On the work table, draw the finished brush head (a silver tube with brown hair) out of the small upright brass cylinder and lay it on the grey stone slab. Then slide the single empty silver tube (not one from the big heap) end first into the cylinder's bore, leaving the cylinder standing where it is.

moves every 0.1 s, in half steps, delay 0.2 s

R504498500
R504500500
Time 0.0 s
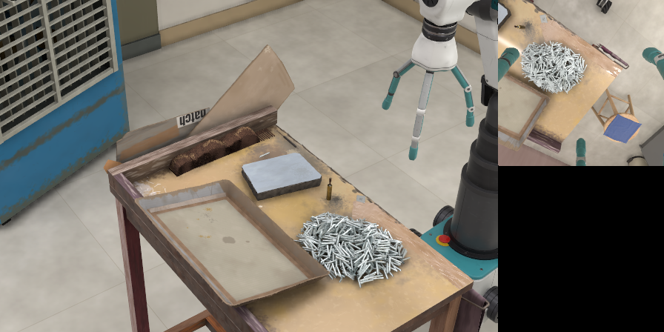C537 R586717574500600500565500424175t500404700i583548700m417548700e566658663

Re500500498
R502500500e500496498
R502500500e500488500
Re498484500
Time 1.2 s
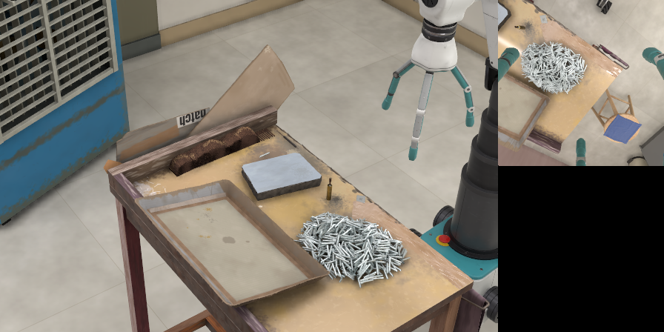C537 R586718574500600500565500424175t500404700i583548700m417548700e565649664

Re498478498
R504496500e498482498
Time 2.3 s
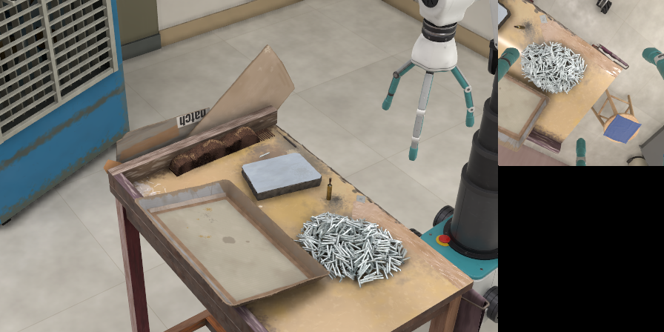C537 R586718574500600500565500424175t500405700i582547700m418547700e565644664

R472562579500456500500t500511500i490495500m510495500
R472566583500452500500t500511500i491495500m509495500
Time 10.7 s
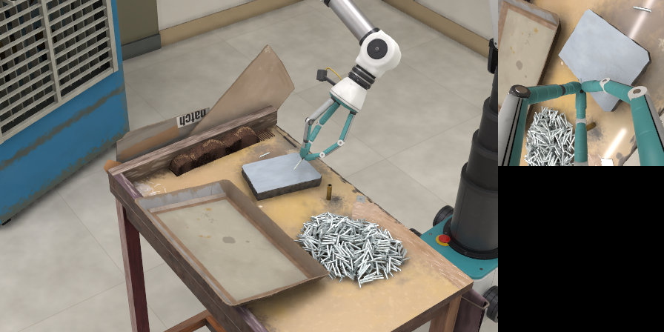C537 R533776628441570461561571535000t500494699i506503699m494503699e536691730

R493532518489490524500e522572551
R495542512e520564537
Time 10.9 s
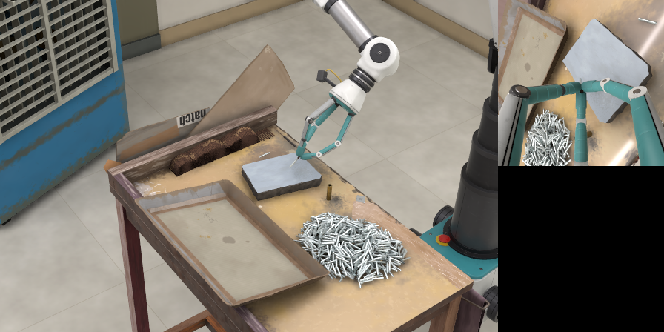C537 R532777630436563455552578534000t500494699i506503699m495504699e538697735

R500542506e515548521
R504536504
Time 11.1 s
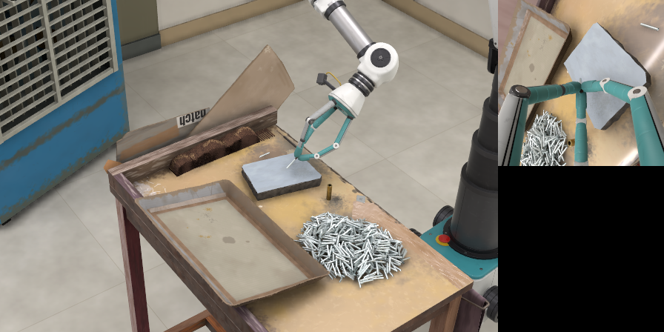C537 R531779631434559453548581534000t500494699i506503699m495504699e538700737

R506528504
R508524504
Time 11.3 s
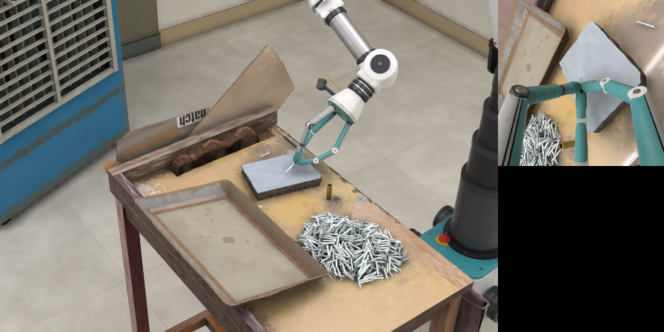C537 R531783631434558452547582533000t500494699i506503699m495504699e540706739

hold
R506508502
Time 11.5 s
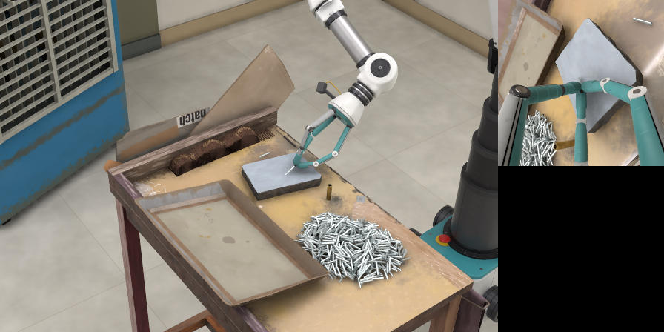C537 R531785631433558452547582533000t500494699i506503699m494504699e540707738

hold
hold
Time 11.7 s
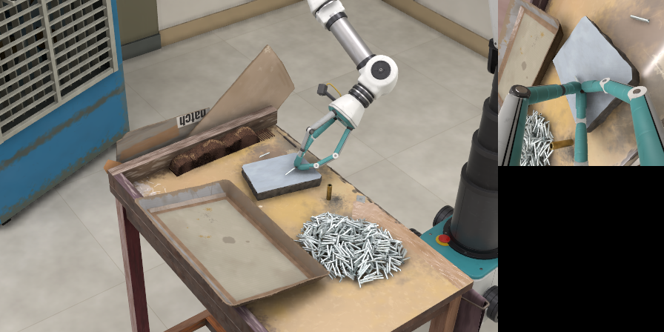C537 R531786632433557452547582533000t500494699i506504699m494504699e541708738

hold
Rt500507498i489494495m511495495
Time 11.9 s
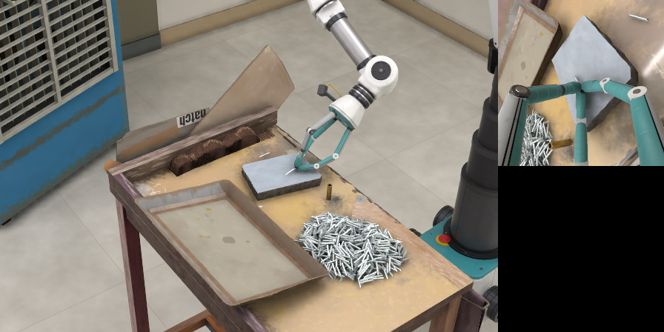C537 R531787632433557452547582533000t500494699i506504699m494504699e541708738

Rt500502499i496498498m504498498
Rt500499500i501500500m499500500
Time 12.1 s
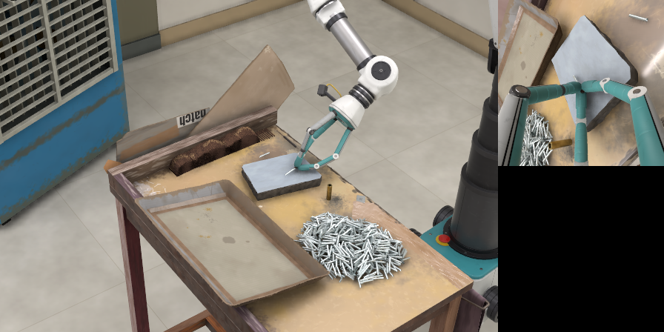C537 R531787632433557452547582533000t500494699i506504699m494504699e541708738

Rt500499500i501500500m499500500
Rt500498500i501501500m499501500
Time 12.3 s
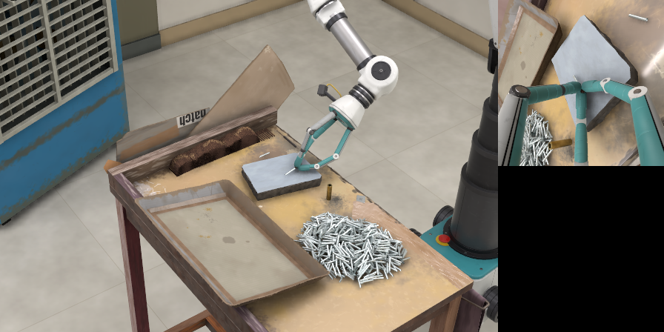C537 R532787632434557452547582533001t500494699i506504700m494504699e541708738

Rt500498500i502501500m499501500
Rt500496500i503502500m497502500
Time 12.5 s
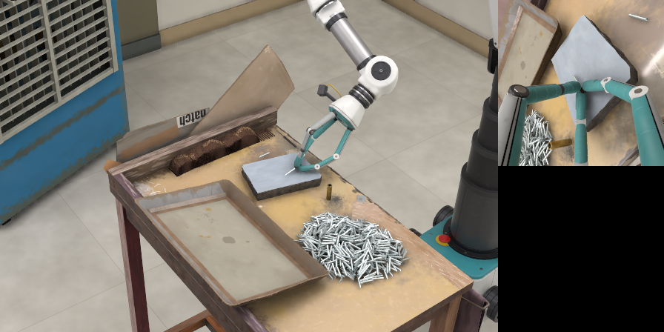C537 R532787632434558452547582533004t500492699i508505700m492505700e541708738

hold
Rt500497500
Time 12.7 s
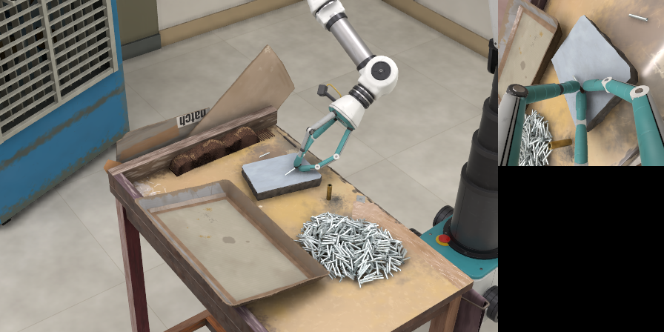C537 R531787632434558452547582533006t500491699i509505700m492505700e541708738

hold
R502494500t500497501i502501500m498501500
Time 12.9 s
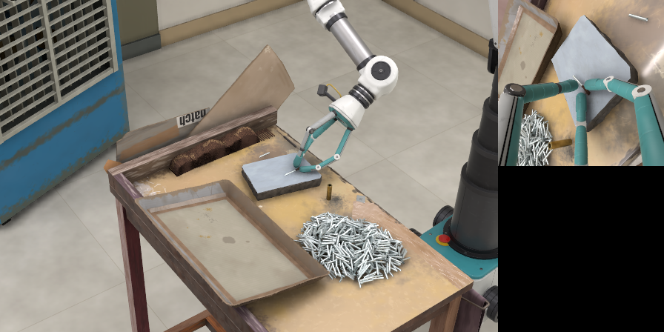C537 R531787632434558452547582533012t500488699i511507700m489507700e541708738

R506478502502500498500t500492501i507504500m493504500
R506460506504500496500t500487500i512506500m488506500
R502446510511500486500t500484500i514508500m486508500
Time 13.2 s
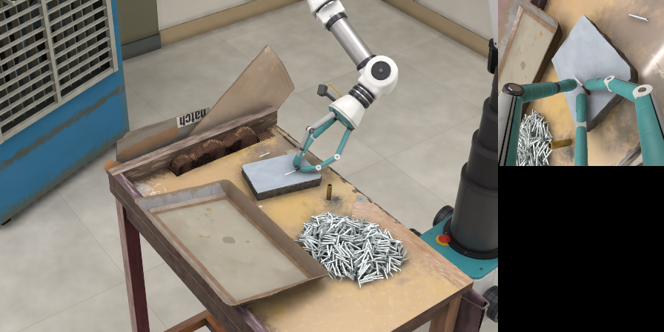C537 R531787632434558452547582533015t500486700i512507700m488507700e541708738

R496442510517500479500t500485500i514508500m486508500
R492440510521498473500t500490500
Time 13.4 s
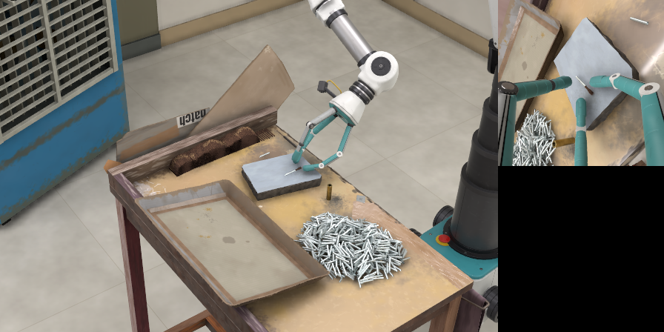C537 R532783633435560454549580535039t500473700i522513700m478513700e540705740

R492444508521498471500
R494452508519498473500
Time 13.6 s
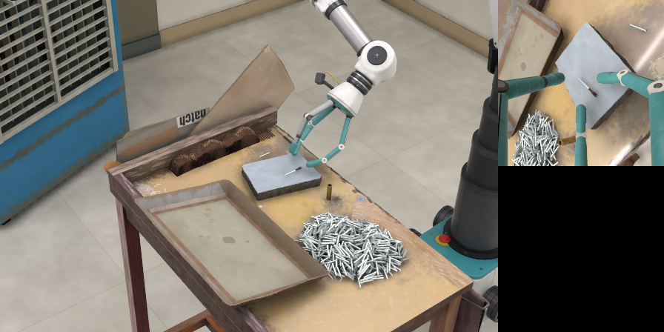C537 R531779634438565456553576538054t500466700i529517700m471517700e540703741

R498462506515500479500
R500474504511500486500
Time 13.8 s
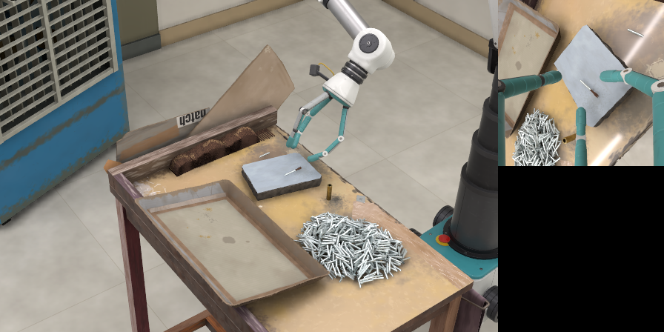C537 R530776635444572460558569543060t500464700i531518700m469518700e539697743

hold
hold
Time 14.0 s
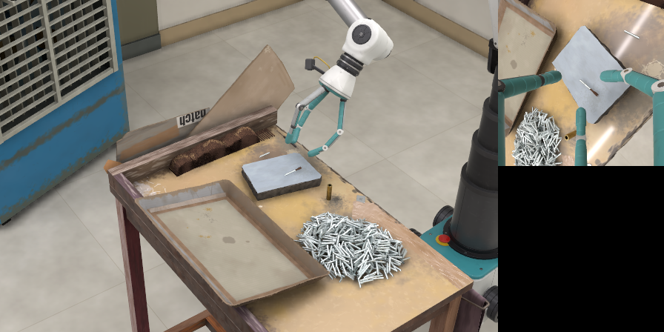C537 R530773635448577463562564545060t500463700i531518700m469518700e539693744

hold
hold
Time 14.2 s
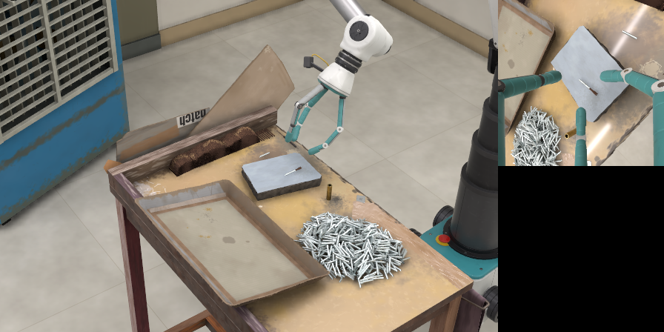C537 R530773636450579464564562546060t500463700i531518700m469518700e538691744

hold
Rt500491502i508504502m492504502
Rt500472504i524514504m476514504
Rt500457502i540523502m460523502
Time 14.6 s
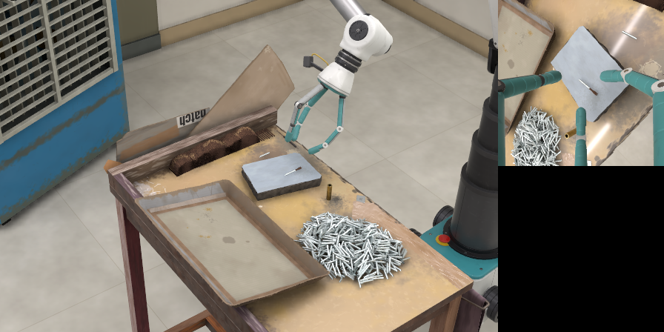C537 R530772636450579464564562547060t500463700i531518700m469518700e538691744

Rt500459498i540524497m460524497
Rt500471496i526515495m474515495
